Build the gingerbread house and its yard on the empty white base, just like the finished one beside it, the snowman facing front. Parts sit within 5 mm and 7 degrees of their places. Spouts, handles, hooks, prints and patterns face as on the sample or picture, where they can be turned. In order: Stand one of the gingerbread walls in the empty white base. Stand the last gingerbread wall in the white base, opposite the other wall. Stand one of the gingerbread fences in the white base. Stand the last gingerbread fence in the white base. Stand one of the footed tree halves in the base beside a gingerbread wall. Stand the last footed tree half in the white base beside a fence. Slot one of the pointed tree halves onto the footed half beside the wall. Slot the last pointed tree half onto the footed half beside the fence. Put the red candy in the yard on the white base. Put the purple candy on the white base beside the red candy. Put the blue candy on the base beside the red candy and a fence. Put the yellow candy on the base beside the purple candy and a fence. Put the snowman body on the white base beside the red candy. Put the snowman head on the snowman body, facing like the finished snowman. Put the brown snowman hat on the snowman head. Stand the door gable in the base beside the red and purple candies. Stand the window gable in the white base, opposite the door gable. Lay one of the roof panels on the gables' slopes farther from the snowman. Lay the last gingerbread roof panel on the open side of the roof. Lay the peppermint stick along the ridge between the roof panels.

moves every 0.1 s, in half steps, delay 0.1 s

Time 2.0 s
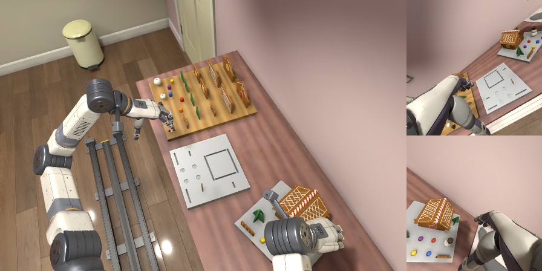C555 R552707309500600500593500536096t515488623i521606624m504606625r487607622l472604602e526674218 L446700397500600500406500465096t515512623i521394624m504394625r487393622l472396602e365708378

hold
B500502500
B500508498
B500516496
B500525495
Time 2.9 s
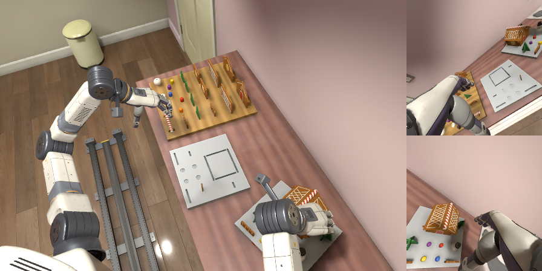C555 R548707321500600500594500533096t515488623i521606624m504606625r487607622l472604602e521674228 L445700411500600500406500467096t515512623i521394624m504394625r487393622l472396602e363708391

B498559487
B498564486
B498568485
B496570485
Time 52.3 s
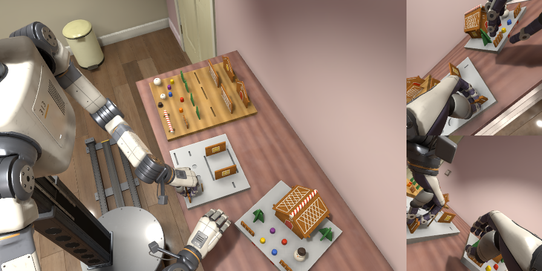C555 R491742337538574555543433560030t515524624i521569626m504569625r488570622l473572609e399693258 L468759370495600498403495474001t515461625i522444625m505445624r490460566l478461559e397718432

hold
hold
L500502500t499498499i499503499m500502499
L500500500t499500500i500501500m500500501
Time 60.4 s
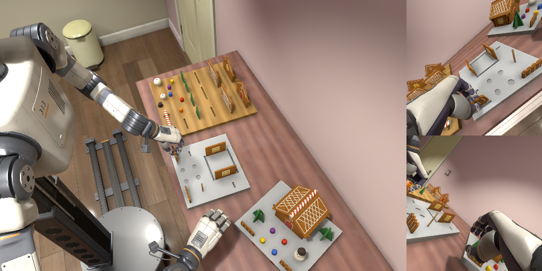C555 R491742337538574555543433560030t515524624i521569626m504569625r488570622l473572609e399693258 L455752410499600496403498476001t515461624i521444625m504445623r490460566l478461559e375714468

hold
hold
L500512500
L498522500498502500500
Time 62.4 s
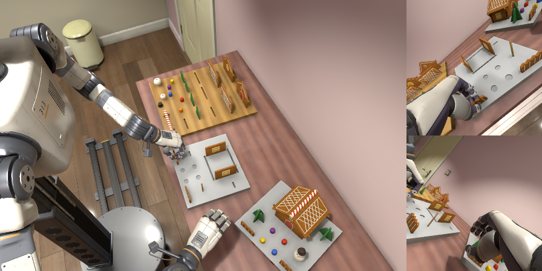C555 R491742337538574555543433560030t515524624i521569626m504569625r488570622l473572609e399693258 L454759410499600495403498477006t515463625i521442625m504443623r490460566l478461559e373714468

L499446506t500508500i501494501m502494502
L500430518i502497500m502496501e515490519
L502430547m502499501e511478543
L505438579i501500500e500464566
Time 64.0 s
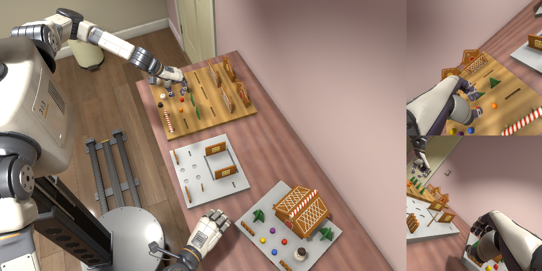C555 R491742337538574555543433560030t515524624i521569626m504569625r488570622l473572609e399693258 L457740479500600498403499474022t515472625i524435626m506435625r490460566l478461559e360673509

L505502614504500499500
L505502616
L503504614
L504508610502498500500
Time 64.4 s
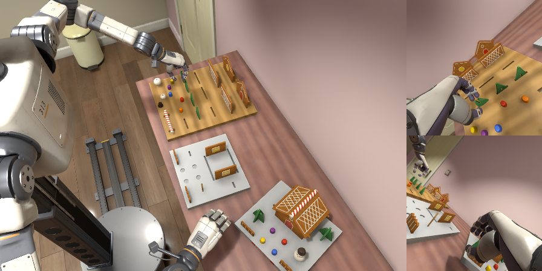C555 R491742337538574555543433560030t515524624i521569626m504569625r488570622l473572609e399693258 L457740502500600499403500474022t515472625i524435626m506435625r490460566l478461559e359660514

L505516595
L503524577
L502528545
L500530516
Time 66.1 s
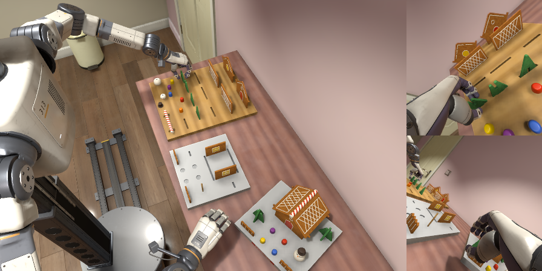C555 R491742337538574555543433560030t515524624i521569626m504569625r488570622l473572609e399693258 L458759520501600500404500474022t515472625i524435626m506435625r490460566l478461559e363670511

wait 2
Lt500494500i498503500m499504499
hold
Lt500494500m499504500
Lt501493499i500503500m499504499
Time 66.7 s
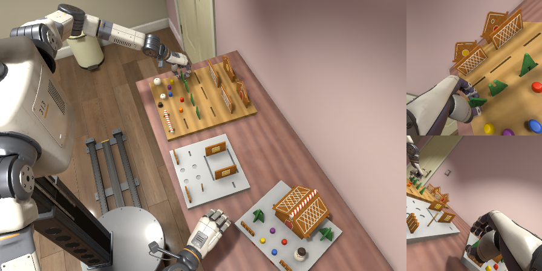C555 R491742337538574555543433560030t515524624i521569626m504569625r488570622l473572609e399693258 L458759521501600500404501474015t515467625i522437626m505438625r490460566l478461559e363670510

Lt501492499i500503500m499504499
Li500504500m499505499
Li499504499m499504499
Lt500496499i499505499m500504499
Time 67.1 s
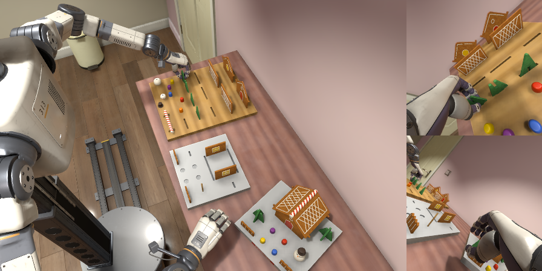C555 R491742337538574555543433560030t515524624i521569626m504569625r488570622l473572609e399693258 L458759520501600500404501474004t516461624i522441626m504443624r490460566l478461559e363670510

Lt500494498i499505498m500505498
Lt499491497i500505498
Lt499489497i500506498m500505498
Li501505499m501505498
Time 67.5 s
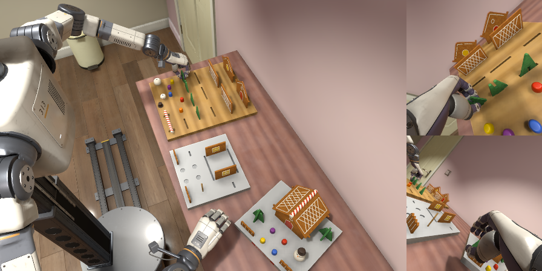C555 R491742337538574555543433560030t515524624i521569626m504569625r488570622l473572609e399693258 L458759520501600500404501474002t516460624i521443625m504444624r490460566l478461559e363670510

Lt499488496
L500492500t499489496m501506497
L500478500
L500466500
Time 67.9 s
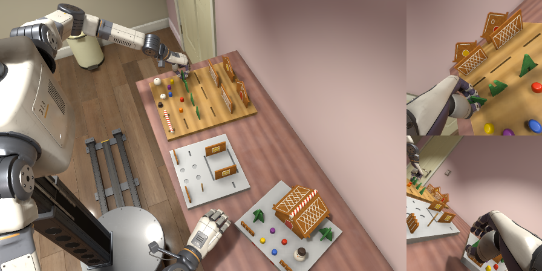C555 R491742337538574555543433560030t515524624i521569626m504569625r488570622l473572609e399693258 L458758520501600500404501474001t516460624i522443625m505444624r490460566l478461559e363670511

L500460500
L500468500
hold
L500496500
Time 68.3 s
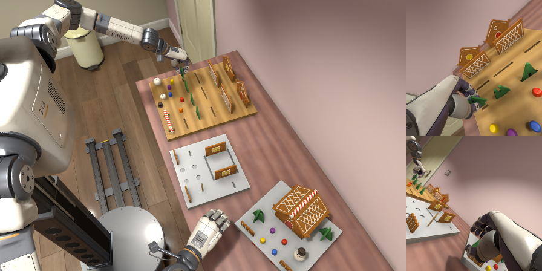C555 R491742337538574555543433560030t515524624i521569626m504569625r488570622l473572609e399693258 L458751520501600500404501473001t516460624i523443625m505444624r490460566l478461559e362664513

hold
hold
L500478498
L503454493
L509432475
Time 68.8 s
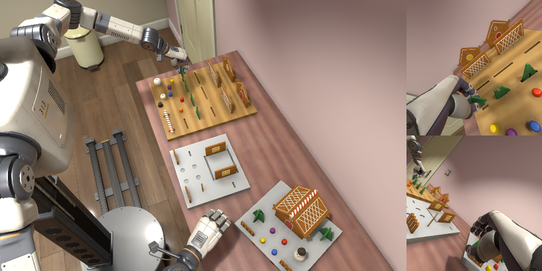C555 R491742337538574555543433560030t515524624i521569626m504569625r488570622l473572609e399693258 L458750520501600500404500473001t516460624i523443625m505444624r490460566l478461559e361663513

L518430451
L528448422
L536476402
L539496389
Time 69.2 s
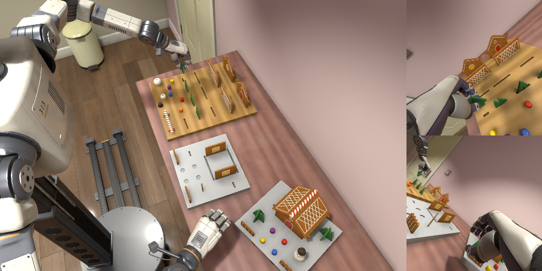C555 R491742337538574555543433560030t515524624i521569626m504569625r488570622l473572609e399693258 L461737512501600500404501474001t516460624i523443625m505444624r490460566l478461559e361658514

L540500387
L539502387
L539500389500500498500
L539500387
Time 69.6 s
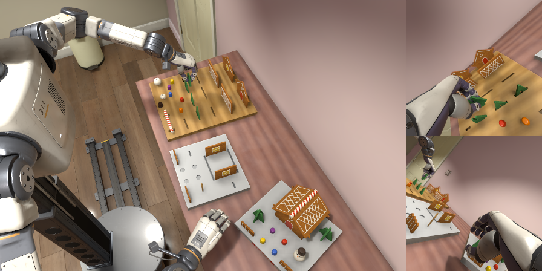C555 R491742337538574555543433560030t515524624i521569626m504569625r488570622l473572609e399693258 L469737490500600500404500473001t516460624i523443625m505444624r490460566l478461559e367674509

L539500389e557570453
L539500389
L541500389500500498500
L539500387
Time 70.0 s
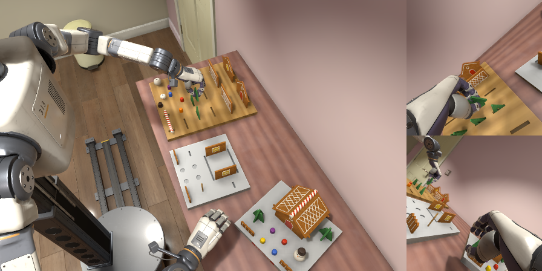C555 R491742337538574555543433560030t515524624i521569626m504569625r488570622l473572609e399693258 L477737467501600500404501473001t516460624i523443625m505444624r490460566l478461559e379689499

L539500389
L539500387
L539500389500502498500e568536426
L539500389e566528426
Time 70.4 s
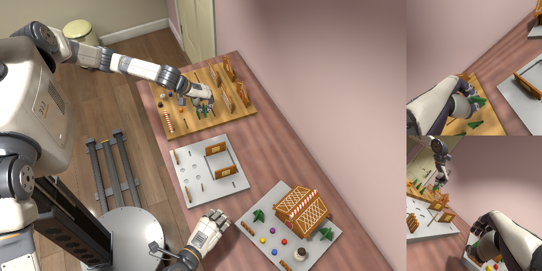C555 R491742337538574555543433560030t515524624i521569626m504569625r488570622l473572609e399693258 L485737445502600500404502473001t516460624i523443625m505444624r490460566l478461559e392701485

L539500391e565522422
L539500389498500498500e561520415
L539500387e559514413
L539500387500500498500e558508411
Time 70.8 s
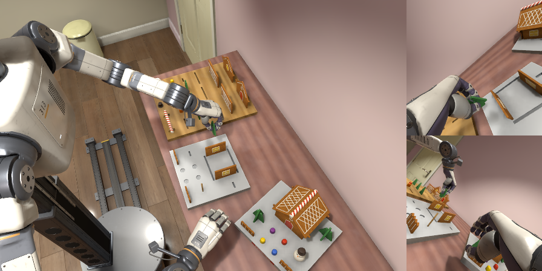C555 R491742337538574555543433560030t515524624i521569626m504569625r488570622l473572609e399693258 L494737423503600499403503474001t516460624i523443625m505444624r490460566l478461559e405705469

L539500387e556500410
L539500389
L537502391
L538512393500500498500
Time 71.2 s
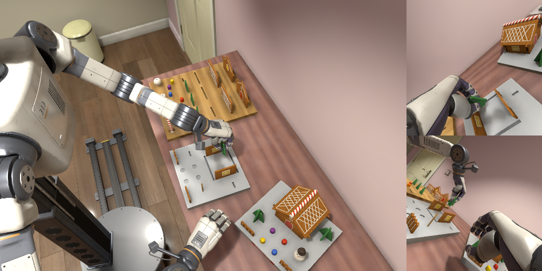C555 R491742337538574555543433560030t515524624i521569626m504569625r488570622l473572609e399693258 L502737400504600499404503474001t516460624i523443625m505444624r490460566l478461559e417706451

L533526400e537484416
L523548429e528482451
L514564462e518486478
L506562489e510490500
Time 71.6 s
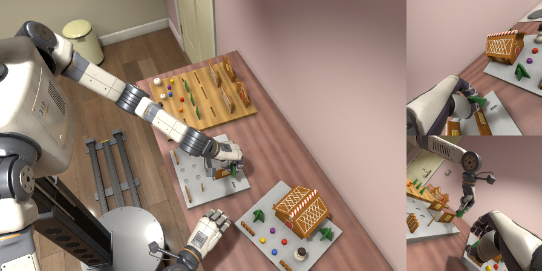C555 R491742337538574555543433560030t515524624i521569626m504569625r488570622l473572609e399693258 L508742381504600499403504474001t516460624i523443625m505444624r490460566l478461559e424703435

L500544498e508492508
L498522502e506494511
L500508502
hold
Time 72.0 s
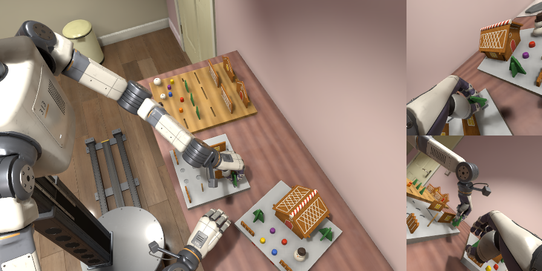C555 R491742337538574555543433560030t515524624i521569626m504569625r488570622l473572609e399693258 L509751379504600499404504474001t516460624i523443625m505444624r490460566l478461559e426701435

hold
hold
hold
L498512500
L498522498
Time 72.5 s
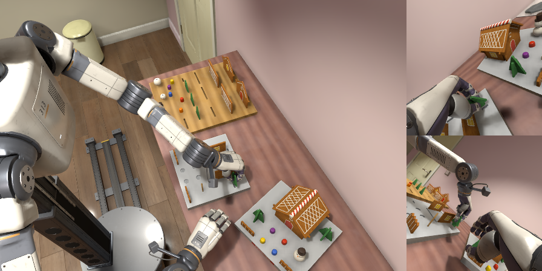C555 R491742337538574555543433560030t515524624i521569626m504569625r488570622l473572609e399693258 L509751379504600499404504474001t516460624i523443625m505444624r490460566l478461559e426701435

L498524498
L502516500
L502512500
L500510500
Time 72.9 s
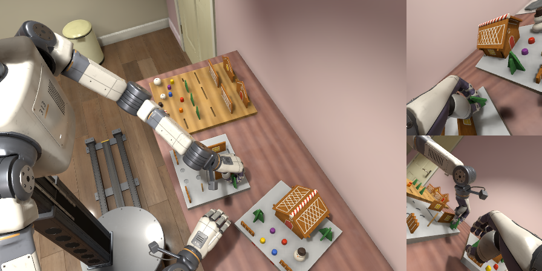C555 R491742337538574555543433560030t515524624i521569626m504569625r488570622l473572609e399693258 L509755379504600499404504474001t516460624i523443625m505444624r490460566l478461559e425702434

L498512500
L500512500e507494505
L500512498e511490506
L502508500e511490506
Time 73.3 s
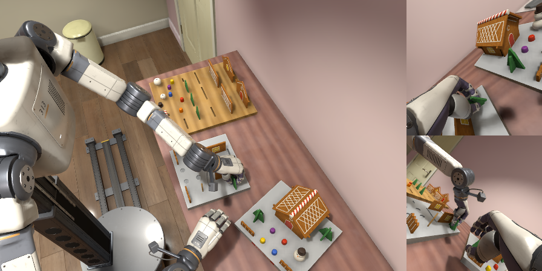C555 R491742337538574555543433560030t515524624i521569626m504569625r488570622l473572609e399693258 L509758379504600499404504474001t516460624i523443625m505444624r490460566l478461559e426702434

Le505496503
hold
hold
Lt499499500i499503499m500502499
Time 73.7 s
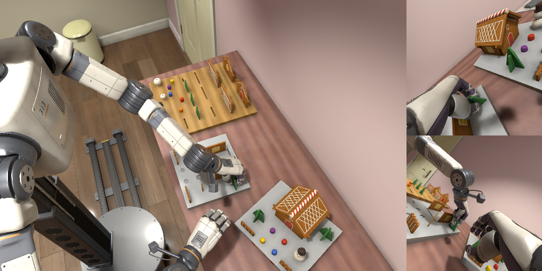C555 R491742337538574555543433560030t515524624i521569626m504569625r488570622l473572609e399693258 L509758379505600499404504474001t516460624i523443625m505445624r490460566l478461559e427700435

L500500502t500501500i500501500m500501500
Lt500502500i500498500m500498500
L500496500t500503499i500495500m500495500
L500484500t500510499i500490500m500489500
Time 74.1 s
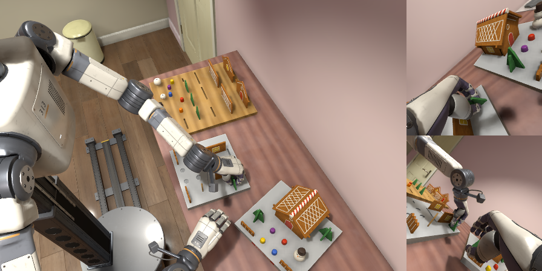C555 R491742337538574555543433560030t515524624i521569626m504569625r488570622l473572609e399693258 L509758379504600499404504474004t516462625i522443625m505444624r490460566l478461559e427700435

L500466500t499510500i501492500m501490501
L500444502t499507500i501496500m501496501
L496430509m501500501
L486432540e501492553
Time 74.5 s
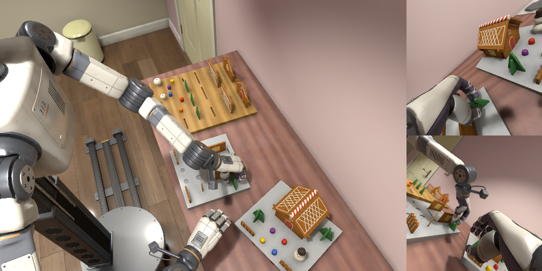C555 R491742337538574555543433560030t515524624i521569626m504569625r488570622l473572609e399693258 L509752379504600499404504474023t515471624i523434625m505434625r490460566l478461559e428700437

L473448574e487498581
L467466600e473502598
L462482607500500502500e460504599
L461492611e455500600
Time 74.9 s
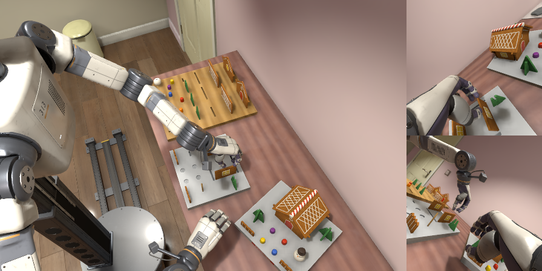C555 R491742337538574555543433560030t515524624i521569626m504569625r488570622l473572609e399693258 L505741391505600499404504474022t515472624i523435625m506435625r490460566l478461559e425699451

L461496609500500502500e450496597
L462500607e447492592
L462500607500500502500e444486590
L463502609e441478587
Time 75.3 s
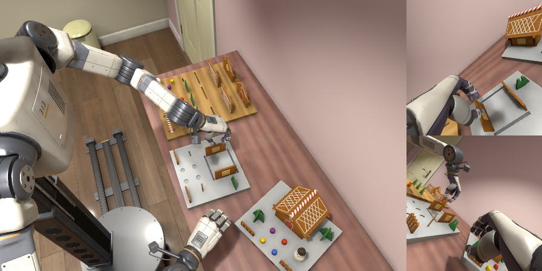C555 R491742337538574555543433560030t515524624i521569626m504569625r488570622l473572609e399693258 L496740413504600499404504474022t515472624i523435625m506435625r490460566l478461559e415698470

L463500609500500502500
L461500611
L460500607500500502500
L462502607
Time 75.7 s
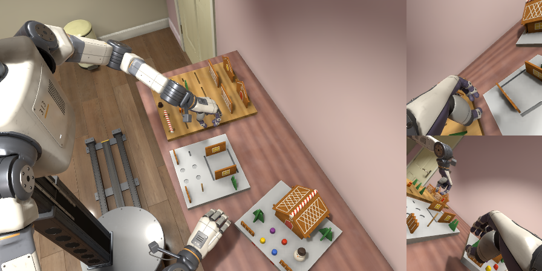C555 R491742337538574555543433560030t515524624i521569626m504569625r488570622l473572609e399693258 L489740435503600499404503474022t515472624i523435625m506435625r490460566l478461559e403693487

L463500609500500502500e437448569
L463500609e439440565
L463500609500500502500
L461502609
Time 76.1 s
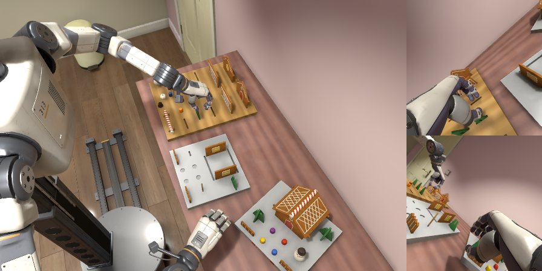C555 R491742337538574555543433560030t515524624i521569626m504569625r488570622l473572609e399693258 L481740457502600500403502474022t515472624i523435625m506435625r490460566l478461559e389684501

L461500609
L461500609500500502500
L462502607
L463504609
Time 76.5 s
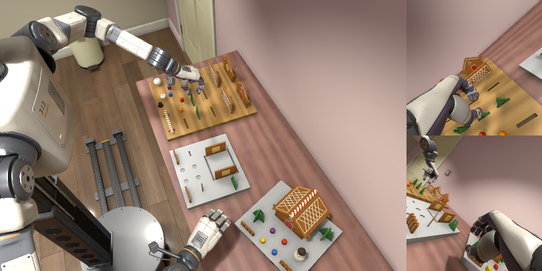C555 R491742337538574555543433560030t515524624i521569626m504569625r488570622l473572609e399693258 L473740479501600500403501474022t515472624i523435625m506435625r490460566l478461559e377671510

L462508607500498502500
L467516591
L475524571
L486530540
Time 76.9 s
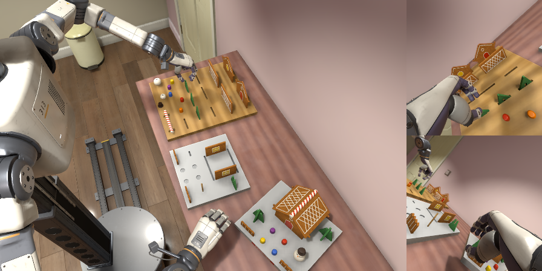C555 R491742337538574555543433560030t515524624i521569626m504569625r488570622l473572609e399693258 L465742499500600500404500473022t515472624i523435625m506435625r490460566l478461559e369659515

L493530516
L500522500
L502508500500500500500
hold
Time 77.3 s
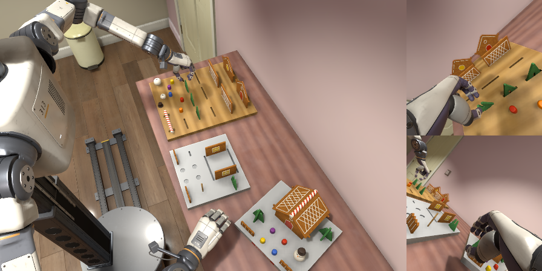C555 R491742337538574555543433560030t515524624i521569626m504569625r488570622l473572609e399693258 L463747505500600500404500473022t515472624i523435625m506435625r490460566l478461559e368659514

L500500500
hold
hold
hold
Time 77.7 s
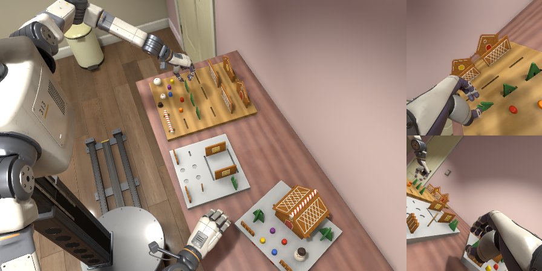C555 R491742337538574555543433560030t515524624i521569626m504569625r488570622l473572609e399693258 L463747505500600500404500473022t515472624i523435625m506435625r490460566l478461559e368660514

hold
hold
L500516500
L500532500
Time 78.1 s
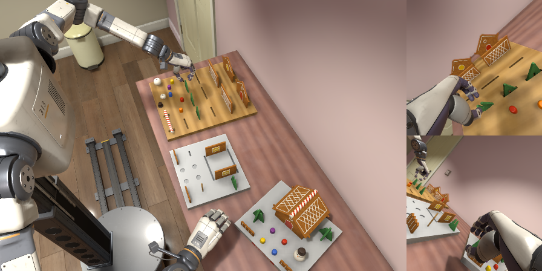C555 R491742337538574555543433560030t515524624i521569626m504569625r488570622l473572609e399693258 L463747504500600500404500473022t515472624i523435625m506435625r490460566l478461559e368660514

L500546500
L500546502
L500540500
L500530500
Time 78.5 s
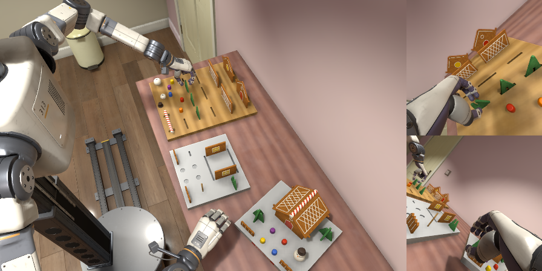C555 R491742337538574555543433560030t515524624i521569626m504569625r488570622l473572609e399693258 L463755505500600500404500473022t515472624i523435625m506435625r490460566l478461559e369665513

L500516500
hold
hold
hold
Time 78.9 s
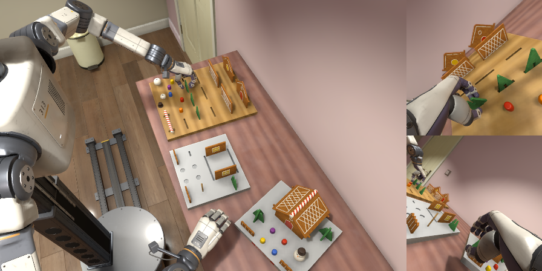C555 R491742337538574555543433560030t515524624i521569626m504569625r488570622l473572609e399693258 L463759504500600500404500473022t515472624i523435625m506435625r490460566l478461559e370668512

Lt500496501i499503500m499504500
hold
Lt500495501i499503500m499504500
Lt501493499i499503500m499504499
Lt501491499i499503500m499505499
